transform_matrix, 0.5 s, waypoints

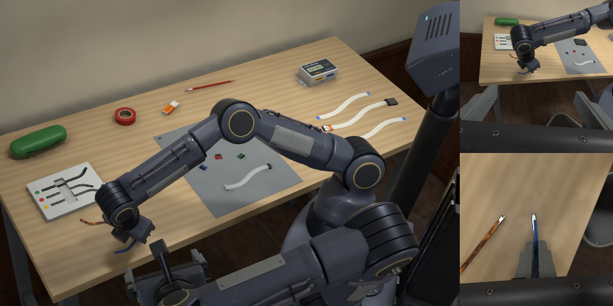R 521 54 13, -9 -37 -92, -98 22 0, 6. L 369 315 311, 40 -73 -55, -82 -56 15, 110. Camera 170 953 1250, 13 -71 -69, -95 -28 12
right matrix: -0.200 -0.976 -0.085 0.521 -0.903 0.218 -0.371 0.054 0.380 0.003 -0.925 0.013; gripper: 0.006
left matrix: 0.418 -0.815 0.400 0.369 -0.393 -0.560 -0.730 0.315 0.819 0.148 -0.554 0.311; gripper: 0.110

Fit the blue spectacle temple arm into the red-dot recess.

right matrix: -0.025 -1.000 -0.016 0.536 -0.924 0.029 -0.381 0.050 0.382 0.005 -0.924 0.043; gripper: 0.000
left matrix: 0.418 -0.815 0.401 0.369 -0.393 -0.560 -0.729 0.315 0.819 0.147 -0.555 0.311
